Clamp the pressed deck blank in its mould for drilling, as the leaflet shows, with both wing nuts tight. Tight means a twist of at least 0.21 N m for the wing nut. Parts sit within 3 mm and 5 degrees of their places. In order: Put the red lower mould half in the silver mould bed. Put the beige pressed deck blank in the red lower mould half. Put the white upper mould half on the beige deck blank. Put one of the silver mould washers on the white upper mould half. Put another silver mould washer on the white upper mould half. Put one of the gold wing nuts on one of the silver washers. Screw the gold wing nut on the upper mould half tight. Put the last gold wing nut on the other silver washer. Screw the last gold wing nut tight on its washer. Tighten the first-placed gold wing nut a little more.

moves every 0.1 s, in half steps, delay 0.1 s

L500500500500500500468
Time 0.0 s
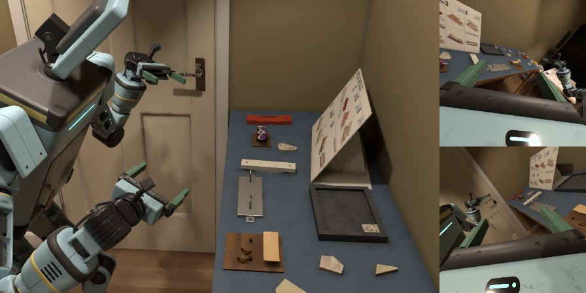C529 R470641473541507591585534459110e383679411 L460633614565506424428474436110e392699647

L509504508500498500500
L527510521502494501500
L548520540502490501500
L567528556503486502500
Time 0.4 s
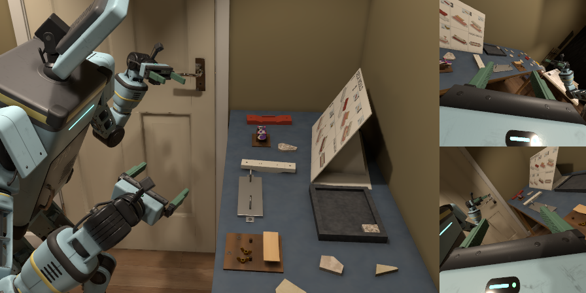C529 R470641473541507591585534459110e383679411 L464634617567507426430474433078e392699647

L582538565508482502500
L592544569511480504500
L596552566515476506500
L597556564520474510500
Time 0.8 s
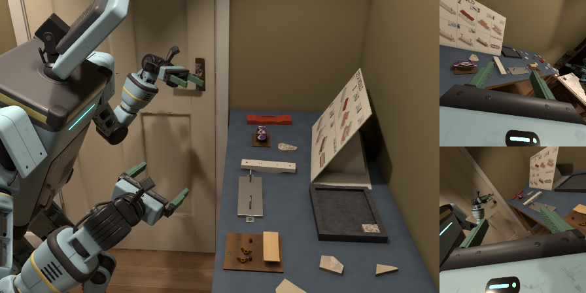C529 R470641473541507591585534459110e383679411 L482642631576513436440477424078e395697649

L597560564522472513500e528478524
L597560564523472516500e531474526
L597560564525474517500e536470529
L595560568524474519500
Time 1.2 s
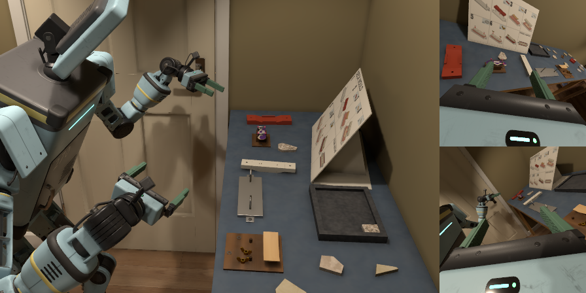C529 R470641473541507591585534459110e383679411 L503655644584530455457485411078e401692654

L593558567521472519500
L593556567519474518500
L594554570518474517500
L593552571514472515500e566466502
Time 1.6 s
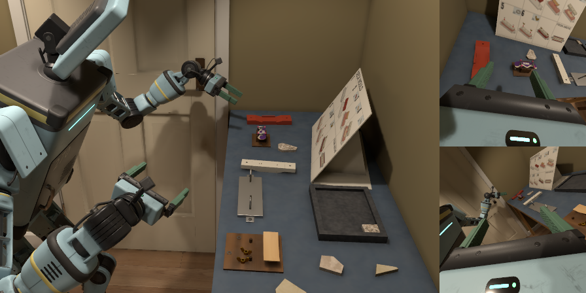C529 R470641473541507591585534459110e383679411 L524668658585547476476494403078e411684660

L587546566511474513500e568472492
L581540560508476510500e566474486
L565534548506480506500
L544526531502486501500
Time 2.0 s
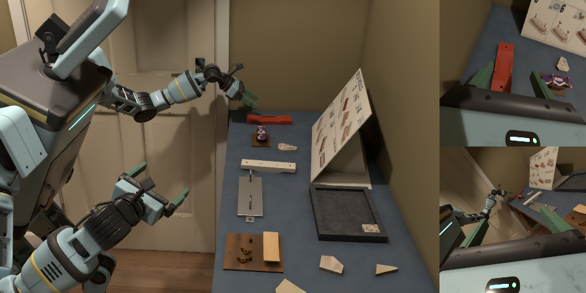C529 R470641473541507591585534459110e383679411 L542677671583555494493499400078e425677660

L525518517500492500500
L508508507500496500500
hold
L500500500
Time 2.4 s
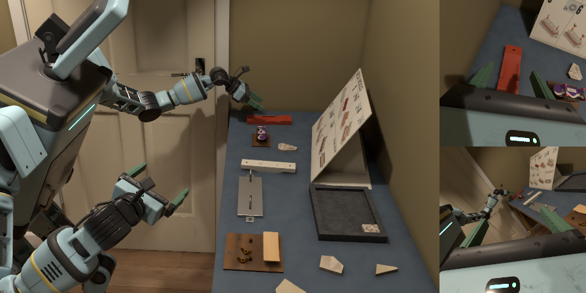C529 R470641473541507591585534459110e383679411 L546680675583556498498500400078e430676657

hold
L505508499
L513522498
L517534499
L521542501498498499500
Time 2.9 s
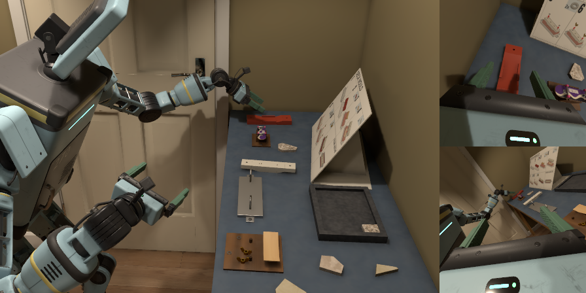C529 R470641473541507591585534459110e383679411 L548683674583556498498500400078e431676657

L519544500
L513542498
L507534500
L504528500
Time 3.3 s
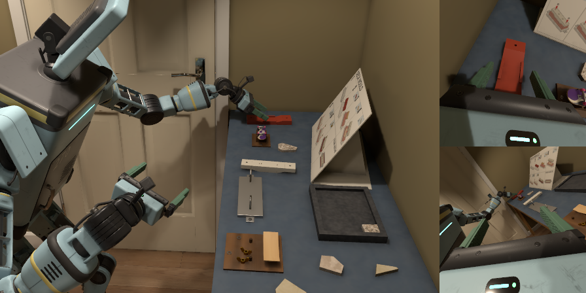C529 R470641473541507591585534459110e383679411 L551692674583556499499499400078e433678654

L503520499
hold
L500502500
hold
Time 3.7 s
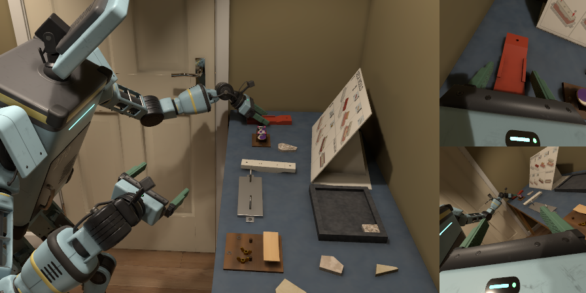C529 R470641473541507591585534459110e383679411 L552696674583556499499499400078e434678653

L500500500500500500474
hold
hold
hold
L500500500500500500494
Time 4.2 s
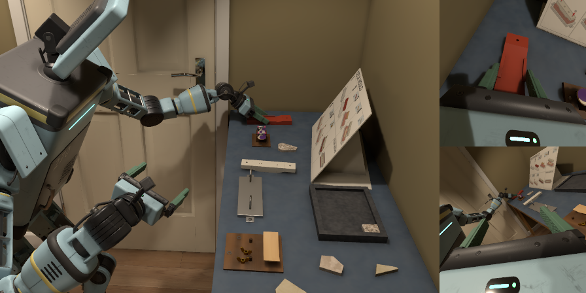C529 R470641473541507591585534459110e383679411 L552696674583556499499499400056e434678653

L500486500
L502464501
L502436501e509484508
L500416500501500498500e511480509
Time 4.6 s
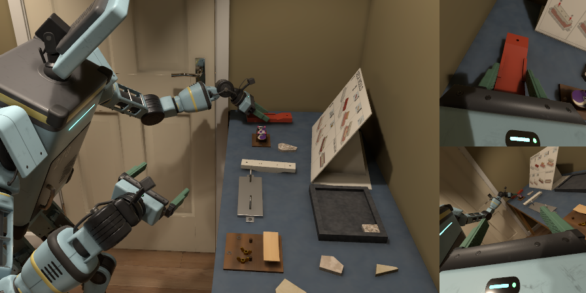C529 R470641473541507591585534459110e383679411 L552691674583556499499499400056e434677653

L499420502
L500436500
L501464498
L500484500
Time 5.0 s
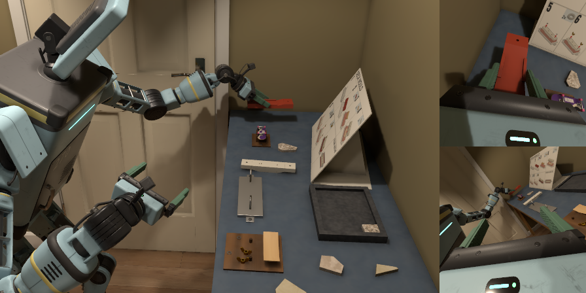C529 R470641473541507591585534459110e383679411 L552676674583555499499499400056e436673655

L499496502
hold
L500498500
L497496486500504500500
L493492465500512500500
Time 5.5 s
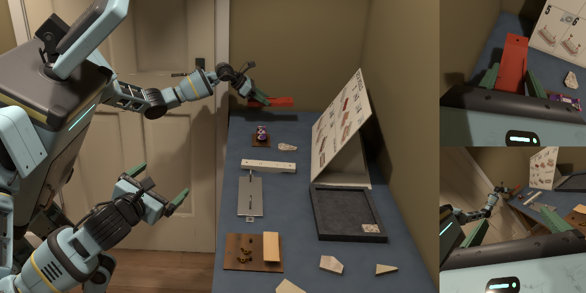C529 R470641473541507591585534459110e383679411 L552675674583555499499499400056e437672656

L487488436500524500500
L480486409500534500500e490514497
L475488390498540499500e491518492
L472494379498544499500e493518491
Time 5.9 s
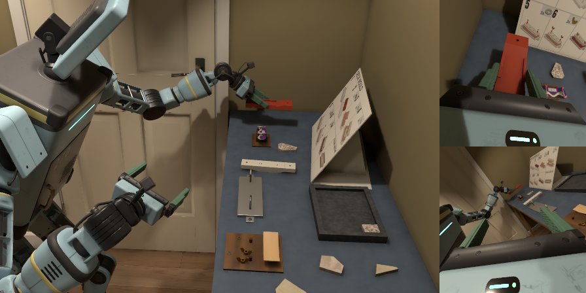C529 R470641473541507591585534459110e383679411 L549673662582556486483500401056e435674656

L471496373500546500500e498516487
L468500369500548500500
L468498369500548500500
L469500372499548502500
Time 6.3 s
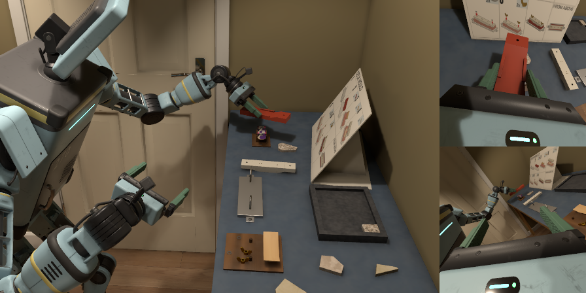C529 R470641473541507591585534459110e383679411 L543672635573556460452500412056e434677653

L469498372499548502500e526508469
L468500369500548500500e530510462
L469498372500548500500e532506461
L470498375500548500500e537500457
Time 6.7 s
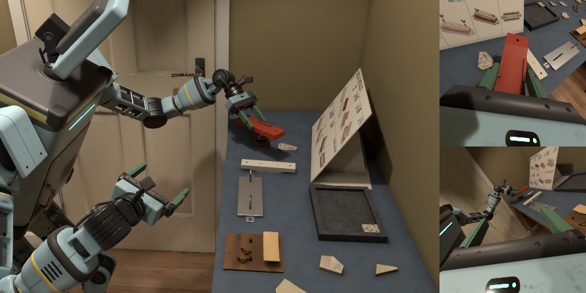C529 R470641473541507591585534459110e383679411 L536673608554556438425500434056e439679648

L471498376498548499500
L471500376498548499500
L471502376500548500500
L472502379500546500500
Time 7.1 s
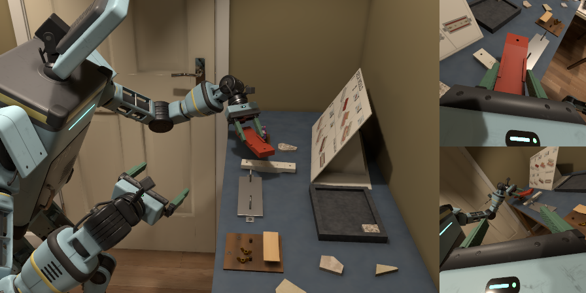C529 R470641473541507591585534459110e383679411 L529673581529556423406501465056e447678638

L468508390500542500500e534496434
L457516404500538500500
L456518430499528502500
L464514455499518502500
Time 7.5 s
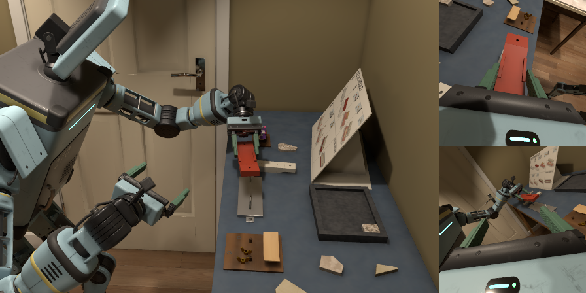C529 R470641473541507591585534459110e383679411 L522675557503557418400501497056e454677625

L477508477500510500500
hold
hold
hold
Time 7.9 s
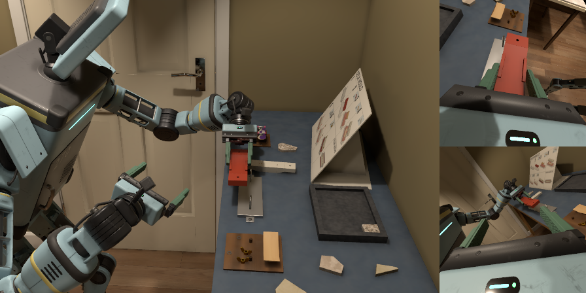C529 R470641473541507591585534459110e383679411 L517677550495557418400501506056e454678622

L499500502
L501500498
L513500487497500501500
L524500472
L533502459
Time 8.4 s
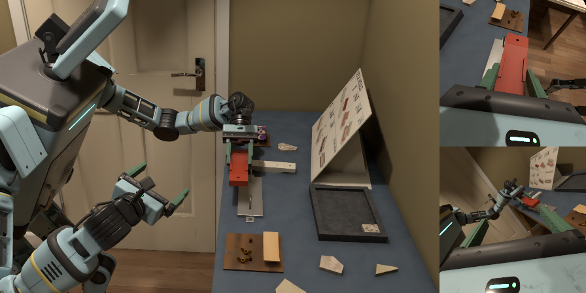C529 R470641473541507591585534459110e383679411 L518677550495556418400500506056e455678621

L537502454498500499500
L529506464
L518510478
L508510491
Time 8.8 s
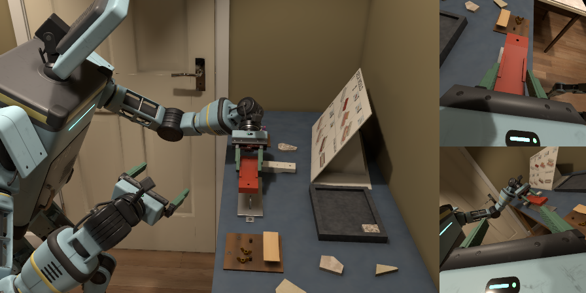C529 R470641473541507591585534459110e383679411 L525678541495556417400500506056e460674613

L502508497
L501508498
L501508498
L498506499
